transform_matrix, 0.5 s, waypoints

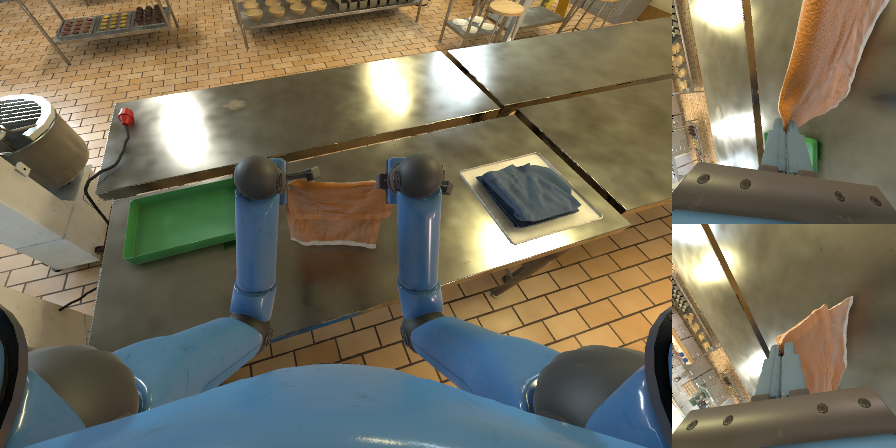R 548 -131 341, 61 3 -79, -79 -1 -61, 5. L 548 132 339, 62 0 -79, -79 0 -62, 5. Base. Head 0 57. Camera 99 0 855, 54 0 -84, 0 -100 0
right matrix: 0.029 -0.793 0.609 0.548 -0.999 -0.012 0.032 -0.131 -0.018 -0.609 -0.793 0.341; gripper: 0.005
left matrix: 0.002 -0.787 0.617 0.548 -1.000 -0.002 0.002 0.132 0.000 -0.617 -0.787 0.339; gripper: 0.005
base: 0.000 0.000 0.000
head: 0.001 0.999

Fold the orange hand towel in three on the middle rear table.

right matrix: 0.028 -0.802 0.596 0.590 -0.999 -0.012 0.031 -0.131 -0.018 -0.597 -0.802 0.337; gripper: 0.000
left matrix: 0.003 -0.797 0.604 0.589 -1.000 -0.002 0.002 0.132 -0.001 -0.604 -0.797 0.335; gripper: 0.000
head: 0.000 0.999
